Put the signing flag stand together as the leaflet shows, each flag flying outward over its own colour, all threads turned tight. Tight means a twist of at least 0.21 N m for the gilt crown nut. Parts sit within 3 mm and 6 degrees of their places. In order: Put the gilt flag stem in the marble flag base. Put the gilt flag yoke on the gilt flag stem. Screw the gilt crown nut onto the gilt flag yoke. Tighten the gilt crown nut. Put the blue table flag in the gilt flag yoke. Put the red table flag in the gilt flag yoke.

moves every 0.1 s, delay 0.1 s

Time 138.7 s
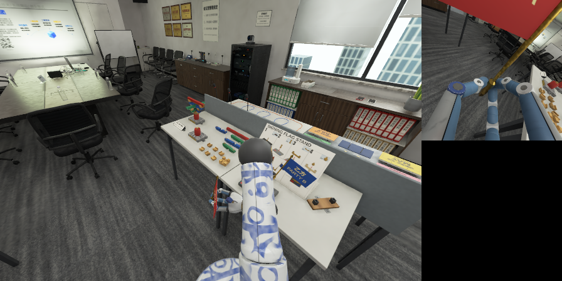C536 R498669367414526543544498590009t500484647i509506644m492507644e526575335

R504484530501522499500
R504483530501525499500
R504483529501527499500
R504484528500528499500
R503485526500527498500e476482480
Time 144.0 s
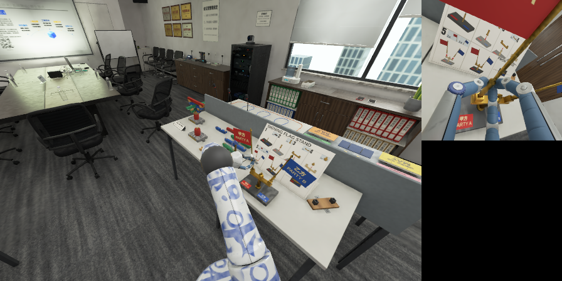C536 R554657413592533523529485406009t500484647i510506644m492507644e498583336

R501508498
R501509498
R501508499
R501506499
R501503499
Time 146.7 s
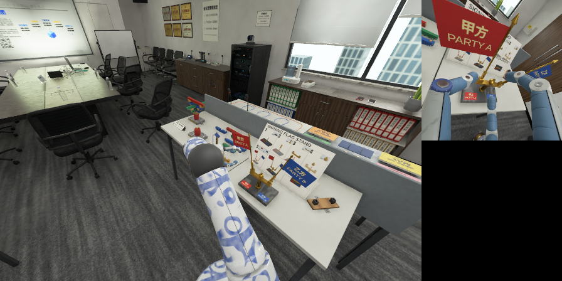C536 R527639407591534523530484406055t500464647i531518646m470518646e491573326

R485482497
R489488498
R494494499501500500500
hold
hold
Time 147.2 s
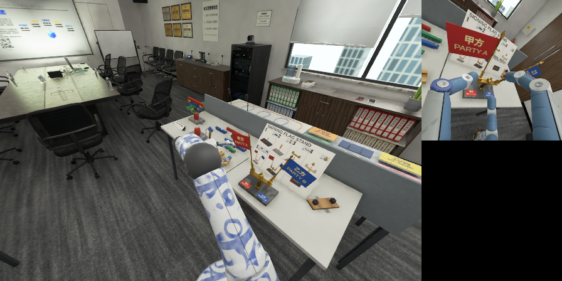C536 R519631405591534523530484406056t500464647i531518646m470518646e489571323

hold
hold
hold
hold
hold
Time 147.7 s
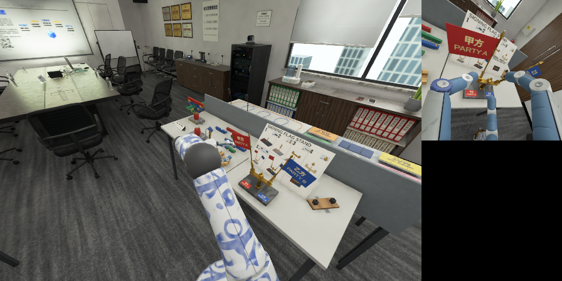C536 R519630405591534523530484406056t500464647i531518646m470518646e489571323

hold
hold
hold
hold
hold
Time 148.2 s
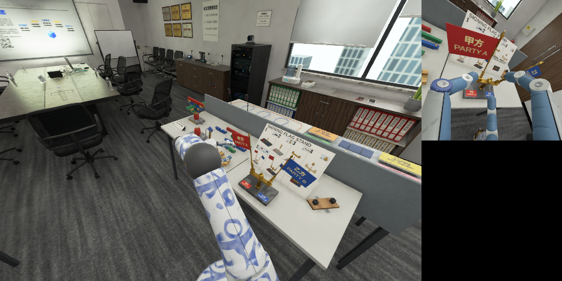C536 R519630405591534523530484406056t500464647i531518646m470518646e489571323

done
